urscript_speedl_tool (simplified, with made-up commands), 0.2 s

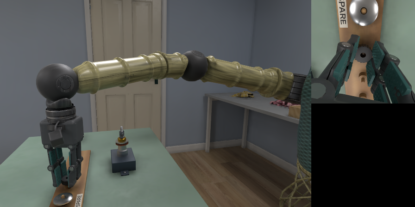R -221 270 454, 0 100 1, -100 0 3, 24. Camera 313, 0 19 98, 100 0 0

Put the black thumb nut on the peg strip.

speedl(in_tool([0.004, 0.001, 0.001, 0.00, 0.00, 0.00]), a=5)
rq_move(162)
